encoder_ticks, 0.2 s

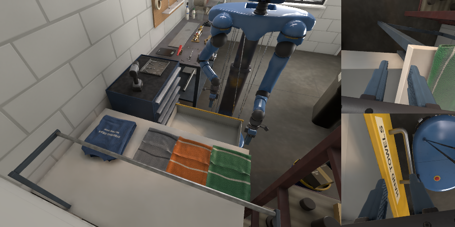R joints -35 -45 136 -7 -80 -54, 203 -164 840, 23 0 -97, -97 1 -23, 38. L joints -9 3 105 -2 -90 -82, 512 160 862, 31 0 -95, 95 0 31, 35. Torso joints 707. Base. Camera 1331 -99 1902, -63 -25 -74, -36 93 -2
1650,1537,3594,1963,1136,1438,38,1950,2078,3247,2020,1024,1114,35,707,0,0,2048

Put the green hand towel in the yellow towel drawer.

1703,1605,3605,1982,1057,1375,38,1950,2077,3248,2020,1024,1114,35,707,0,0,2048
